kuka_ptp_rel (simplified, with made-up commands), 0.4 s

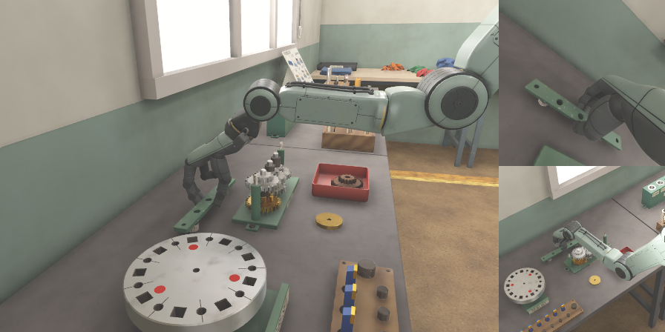R joints -10 26 69 -7 -58 12, 751 117 30, 0 0 -100, 100 0 0, 25, tips 19 35 148, 30 79 150, 9 80 150, -14 49 72. Torso joints 743. Base. Camera 417 767 395, 32 -87 -37, -94 -34 -1

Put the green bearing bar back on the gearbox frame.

PTP_REL {A1 0.86, A2 -1.29, A3 12.62, A4 1.20, A5 -11.38, A6 -2.36}
GRIP(9.9)
SET_middle({middle_x 0.5, middle_y -1.1, middle_z 0.0})
SET_ring({ring_x 0.0, ring_y 1.2, ring_z -3.1})
